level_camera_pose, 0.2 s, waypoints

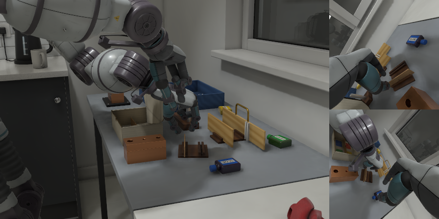R 24 228 896, 21 98 4, 45 -14 88, 16, tips 21 33 153, 23 84 155, 9 54 93. L 52 366 1087, 14 93 34, -99 16 -4, 9, tips 22 -37 154, 24 -79 155, 8 -54 93. Base. Camera 440, -1 27 96, 100 3 0
R506557474521598504545486588016t500500500i500500500m500500500 L513592522514593534401516496009t500500500i500500500m500500500 B500500500

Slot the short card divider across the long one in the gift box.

R506557474522598504545487588016t500501500i500499500 L513596521513593534401516495009i500499500m500501500
